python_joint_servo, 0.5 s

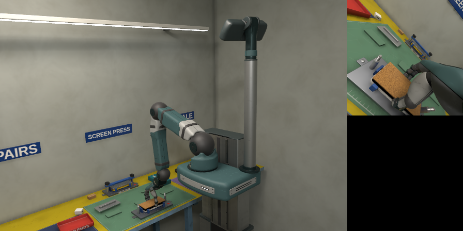R joints 91 63 124 -45 -3, 63 -427 49, -3 -1 -100, 2 -100 1, 65, tips 16 7 124, 21 87 125, 4 87 125. Torso joints 873. Base. Camera 934 865 871, -63 -76 -19, -77 64 -4
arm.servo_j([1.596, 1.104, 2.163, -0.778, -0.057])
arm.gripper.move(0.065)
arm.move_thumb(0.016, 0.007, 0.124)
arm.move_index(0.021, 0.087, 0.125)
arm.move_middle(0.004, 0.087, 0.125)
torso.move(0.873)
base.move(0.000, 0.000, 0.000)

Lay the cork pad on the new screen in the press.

arm.servo_j([1.596, 1.142, 2.138, -0.791, -0.058])
arm.gripper.move(0.051)
arm.move_thumb(0.015, 0.013, 0.124)
arm.move_index(0.021, 0.084, 0.125)
arm.move_middle(0.004, 0.085, 0.125)
